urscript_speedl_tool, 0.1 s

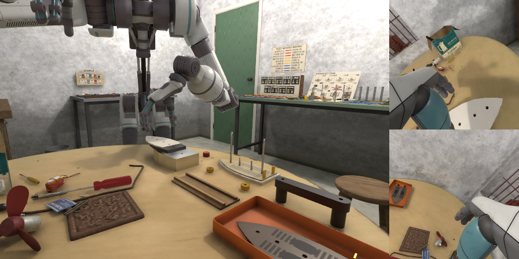R -310 -131 563, 0 100 0, 25 0 -97, 119, tips 21 -14 152, 30 130 154, 6 130 155. L -133 162 861, -1 100 0, 76 0 65, 106, tips 21 5 153, 30 -122 155, 6 -121 154. Base. Camera 291, 0 21 98, 100 0 0

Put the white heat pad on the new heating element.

speedl(in_tool([0.000, 0.000, 0.000, 0.00, 0.00, 0.00]), a=5) # right
rq_move(0) # right
set_thumb([0.000, 0.000, 0.000]) # right
set_index([0.000, 0.000, 0.000]) # right
set_middle([0.000, 0.000, 0.000]) # right
speedl(in_tool([0.001, 0.000, 0.080, 0.00, 0.00, 0.00]), a=5) # left
rq_move(28) # left
set_thumb([0.000, 0.000, 0.000]) # left
set_index([0.000, 0.000, 0.000]) # left
set_middle([0.000, 0.000, 0.000]) # left
set_base([0.000, 0.000, 0.00])
